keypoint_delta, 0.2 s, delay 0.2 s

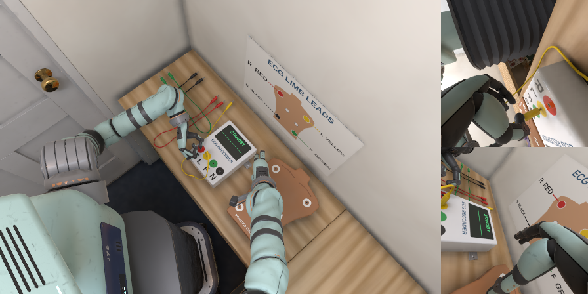R 81 904 248, 2 99 17, 10 -17 98, 81, tips 13 -10 103, 18 89 104, 3 90 105. L -98 961 335, 76 59 -29, 36 0 93, 10, tips 15 -23 91, 14 -55 92, 6 -37 63. Base. Camera 1056, -3 94 34, 100 3 0

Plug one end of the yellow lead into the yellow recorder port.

R500500500 L507503498498500496501500504t500501500i500500500m500500500 B500500500
